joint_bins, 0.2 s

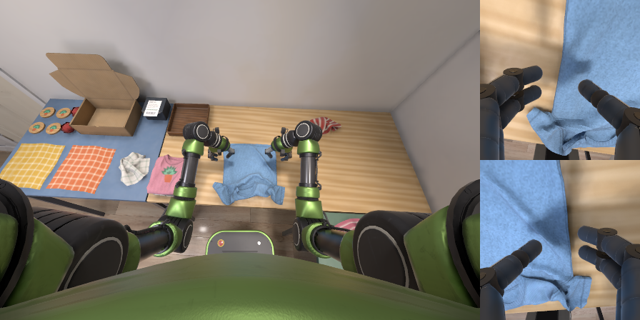R joints 4 4 106 41 -101 101, 500 -175 95, 7 0 -100, -8 -100 -1, 38, tips 0 -28 145, 12 27 146, -12 27 147. L joints -9 4 105 38 -94 111, 500 86 95, 7 0 -100, 8 -100 0, 38, tips 0 28 146, 12 -27 147, -12 -27 147. Torso joints 667. Base. Head 0 63. Camera 97 0 852, 45 0 -89, 0 -100 0

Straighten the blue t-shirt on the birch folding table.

128 148 96 128 129 119 76 128 128 128 128 128 128 128 128 128 132 147 97 130 129 116 77 128 128 128 128 128 128 128 128 128 128 128 128 128 128 128
